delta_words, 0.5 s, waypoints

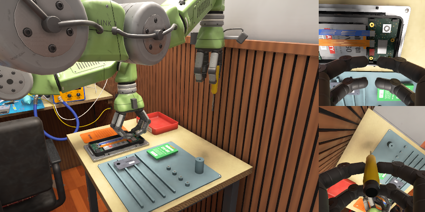R 134 157 630, 0 100 0, -38 0 -93, 11, tips 19 -14 130, 18 13 131, -18 6 130, -18 -6 130. L -92 355 698, 7 99 -10, 84 0 54, 11, tips 18 14 130, 18 -13 130, -18 -13 131, -18 13 131. Base. Camera 1218, 0 34 94, 100 0 0

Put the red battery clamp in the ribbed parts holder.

R right 0 close 11t500508495i502485491m500489492r500511493 L down 25 open 1i500500500m500500500r500500500 B500500500
